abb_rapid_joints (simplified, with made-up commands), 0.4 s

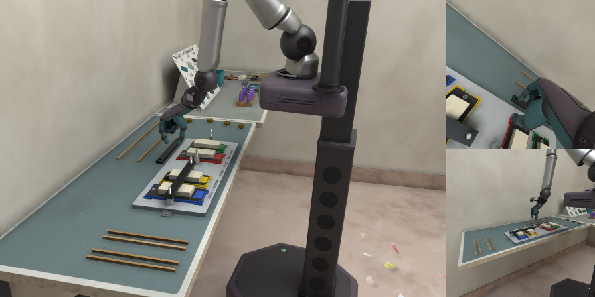R joints -31 47 5 126 37 -32 -12, 418 204 96, -1 0 -100, 99 12 -1, 17, tips 15 24 124, 15 70 125, 6 44 74, -10 40 66, -22 39 59. Torso joints 795. Base. Camera -136 1280 573, 30 -87 -39, -94 -33 1
MoveAbsJ [-30.6,46.6,4.7,125.5,36.9,-31.6,-12.2], v10, fine, tool0;
g_MoveTo 17.5;
Set_thumb [14.8,24.2,124.3];
Set_index [15.0,69.8,125.2];
Set_middle [6.2,43.5,74.1];
Set_ring [-9.7,40.5,65.9];
Set_little [-21.6,39.2,59.4];
Set_torso [794.8];
Set_base [0.0,0.0,0.0];

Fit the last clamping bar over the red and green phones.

MoveAbsJ [-6.3,52.8,6.1,120.2,10.6,-29.9,-10.0], v300, fine, tool0;
g_MoveTo 17.6;
Set_thumb [14.7,24.1,124.4];
Set_index [14.7,70.1,125.2];
Set_middle [6.4,43.5,74.0];
Set_ring [-9.7,40.7,65.8];
Set_little [-21.4,39.2,59.5];
Set_torso [793.8];
Set_base [0.0,-0.1,0.0];
